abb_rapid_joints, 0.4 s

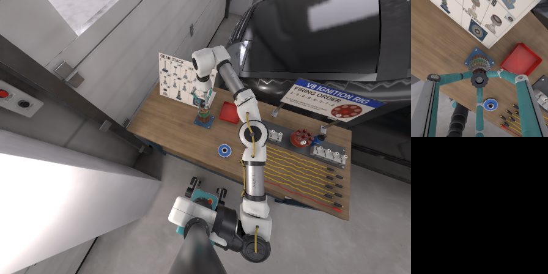R joints 123 -14 -106 35 -59 97 -50, 622 203 224, 0 0 -100, 11 -99 0, 35, tips 0 -24 198, 21 11 198, -21 13 199. Torso joints 229. Camera 170 19 925, 33 13 -93, 35 -94 0
MoveAbsJ [123.1,-13.8,-106.1,34.7,-59.4,97.1,-49.5], vmax, fine, tool0;
g_MoveTo 35.3;
Set_thumb [0.0,-24.1,198.0];
Set_index [20.9,11.5,198.4];
Set_middle [-20.6,12.6,198.7];
Set_torso [229.1];

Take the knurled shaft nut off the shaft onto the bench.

MoveAbsJ [122.9,-13.7,-104.0,34.6,-61.3,98.0,-108.0], vmax, fine, tool0;
g_MoveTo 20.7;
Set_thumb [0.0,-4.0,191.7];
Set_index [-3.6,-4.4,188.4];
Set_middle [6.6,-3.3,187.7];
Set_torso [228.0];
